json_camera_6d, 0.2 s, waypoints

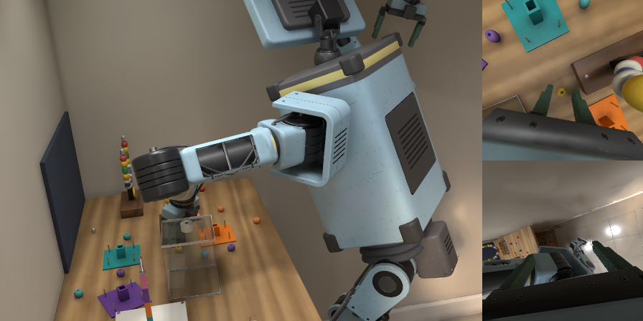R 470 -377 1614, -23 82 53, 97 18 16, 110. L -177 214 1434, -17 87 47, 46 -35 82, 37. Base. Camera 765, -6 -93 -37
{"right": {"position": [0.470, -0.377, 1.614], "rotation": [-0.036, -0.551, 0.834, 0.972, 0.176, 0.158], "gripper": 0.110}, "left": {"position": [-0.177, 0.214, 1.434], "rotation": [-0.873, -0.351, 0.338, 0.458, -0.354, 0.816], "gripper": 0.037}, "base": [0.000, 0.000, 0.000]}

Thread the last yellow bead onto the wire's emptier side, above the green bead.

{"right": {"position": [0.470, -0.377, 1.614], "rotation": [-0.036, -0.551, 0.834, 0.972, 0.175, 0.158], "gripper": 0.110}, "left": {"position": [-0.175, 0.227, 1.440], "rotation": [-0.873, -0.351, 0.337, 0.457, -0.354, 0.816], "gripper": 0.037}, "base": [0.000, 0.000, 0.000]}
